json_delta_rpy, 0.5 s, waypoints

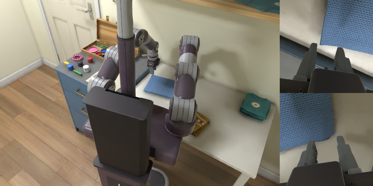R 593 -108 848, 17 -1 -99, 98 -4 17, 38. L 606 103 849, 17 0 -98, -98 4 -17, 34. Base. Camera -556 -230 1751, 69 26 -68, 35 -94 0

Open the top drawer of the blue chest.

{"right": {"position": {"x": -0.9, "y": 0.0, "z": 0.5}}, "left": {"position": {"x": -140.5, "y": 100.9, "z": 63.0}, "rotation": {"roll": 3.6, "pitch": -0.6, "yaw": -2.4}}, "base": {"forward": 0.2, "left": 0.0, "turn_left": 0.0}}
